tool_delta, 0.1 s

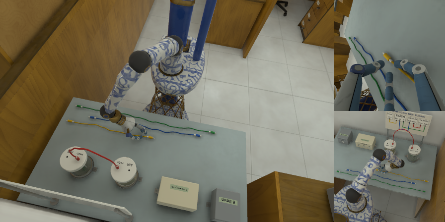R -70 1057 486, 70 70 -14, -69 71 12, 25, tips 0 -21 146, 18 10 147, -18 10 147. Base. Camera 1102, 6 85 52, 100 -7 0

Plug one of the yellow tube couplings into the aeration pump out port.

R500500502500500500501t500501500i500500500m500500500 B500500500
